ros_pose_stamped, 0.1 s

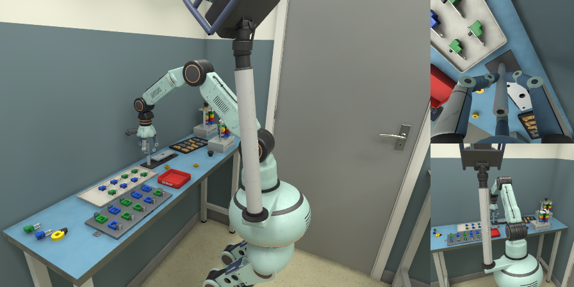R 544 -6 81, 1 0 -100, 41 -91 0, 11, tips 0 -14 146, 11 7 145, -12 7 145. Base. Camera -291 897 597, 41 -84 -36, -89 -45 3
pose: {position: {x: 0.5440, y: -0.0057, z: 0.0805}, orientation: {x: 0.978, y: 0.210, z: 0.003, w: 0.000}}
gripper: {position: 0.0114}
thumb: {thumb_x: 0.0000, thumb_y: -0.0139, thumb_z: 0.1455}
index: {index_x: 0.0114, index_y: 0.0066, index_z: 0.1452}
middle: {middle_x: -0.0121, middle_y: 0.0071, middle_z: 0.1453}
base: {forward: 0.0000, left: 0.0000, turn_left: 0.000}

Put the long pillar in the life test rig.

pose: {position: {x: 0.5440, y: -0.0057, z: 0.0850}, orientation: {x: 0.978, y: 0.210, z: 0.003, w: 0.000}}
gripper: {position: 0.0000}
thumb: {thumb_x: 0.0000, thumb_y: -0.0003, thumb_z: 0.1383}
index: {index_x: -0.0058, index_y: -0.0032, index_z: 0.1343}
middle: {middle_x: 0.0057, middle_y: -0.0033, middle_z: 0.1342}
base: {forward: 0.0000, left: -0.0002, turn_left: 0.000}
